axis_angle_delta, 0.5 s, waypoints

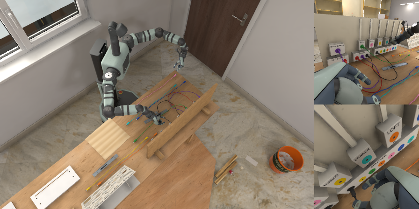R 577 -342 157, 72 57 -39, 20 -72 -67, 14, tips 12 21 104, 13 59 106, 6 36 62, -8 34 55. L 539 173 199, -54 -57 -62, -74 68 1, 15, tips 12 -20 104, 13 -59 105, 6 -36 62, -8 -34 55. Base. Camera 675 -1149 1892, -10 47 -88, 96 29 5

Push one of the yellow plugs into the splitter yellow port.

right position: -7.2 -10.2 -3.0; rotation: -0.68 -0.22 0.70 32.5; gripper: 1.5; thumb: 0.0 0.0 0.0; index: 0.0 0.0 0.0; middle: 0.0 0.0 0.0
left position: 0.0 0.0 0.0; gripper: 1.5; thumb: 0.0 0.0 0.0; index: 0.0 0.0 0.0; middle: 0.0 0.0 0.0; ring: 0.0 0.0 0.0
base: 0.0 0.0 0.0
